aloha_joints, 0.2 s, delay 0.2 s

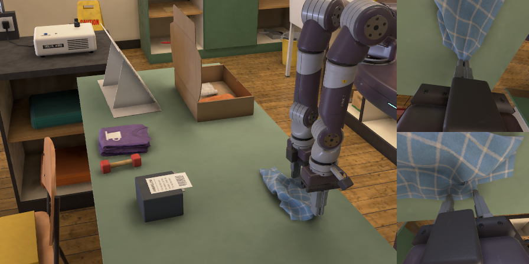R joints -29 68 -1 112 6 5 14, 349 -25 17, -7 -3 -100, 16 -99 2, 48. L joints -5 44 31 100 -6 4 -80, 392 165 49, 1 1 -100, -100 1 -1, 2. Torso joints 816. Base. Camera 926 1085 815, -20 -86 -47, -97 23 -1
[-0.079, 0.774, 0.536, 1.751, -0.103, 0.074, -1.397, 0.02, -0.510, 1.186, -0.024, 1.961, 0.113, 0.090, 0.242, 0.51, 0.816, 0.000, 0.000, 0.000]

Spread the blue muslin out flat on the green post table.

[-0.079, 0.775, 0.536, 1.750, -0.103, 0.074, -1.396, 0.00, -0.506, 1.190, -0.026, 1.945, 0.177, 0.123, 0.173, 0.54, 0.816, 0.000, 0.000, 0.000]
